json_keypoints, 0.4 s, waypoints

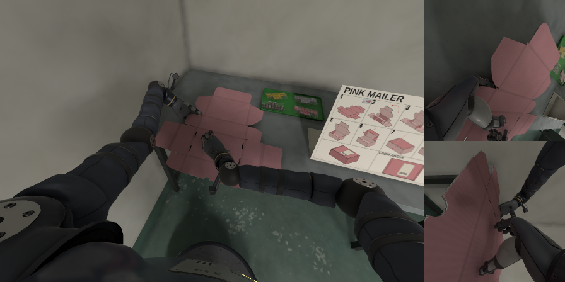R 533 119 36, 79 -9 -60, 26 94 21, 92, tips 15 -7 125, 21 100 125, 4 100 125, -12 101 122, -28 99 105. L 658 235 66, -19 -96 -19, -43 -9 90, 57, tips 15 -10 124, 20 -83 125, 4 -83 125, -12 -83 121, -28 -86 109. Base. Head 16 51. Camera 124 22 585, 60 18 -78, 28 -96 0
{"right": {"points": [437.8, 129.3, 108.1, 518.4, 65.9, 24.2, 547.5, 171.7, 47.2], "thumb": [15.2, -7.1, 124.5], "index": [21.0, 100.2, 125.3], "middle": [4.3, 99.9, 125.1], "ring": [-12.3, 100.8, 121.6], "little": [-27.9, 98.6, 105.4]}, "left": {"points": [680.7, 350.5, 88.4, 641.5, 231.3, 100.2, 675.1, 238.5, 30.8], "thumb": [15.1, -10.5, 124.4], "index": [20.5, -82.9, 124.8], "middle": [4.2, -82.9, 125.5], "ring": [-12.2, -83.2, 121.4], "little": [-27.6, -85.7, 109.2]}, "base": [0.0, 0.0, 0.000], "head": [0.287, 0.889]}

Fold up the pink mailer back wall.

{"right": {"points": [446.3, 136.2, 85.7, 522.8, 64.4, 5.0, 551.7, 171.8, 14.0], "index": [21.0, 99.8, 125.0], "ring": [-12.4, 101.1, 121.7], "little": [-28.2, 100.8, 104.7]}, "left": {"points": [686.5, 345.7, 92.4, 635.3, 230.8, 95.6, 677.9, 235.1, 32.9], "thumb": [15.1, -11.7, 124.4], "index": [21.0, -82.5, 125.4], "middle": [4.2, -83.3, 125.4], "ring": [-12.4, -82.7, 121.4], "little": [-27.6, -84.7, 109.2]}, "head": [0.286, 0.889]}
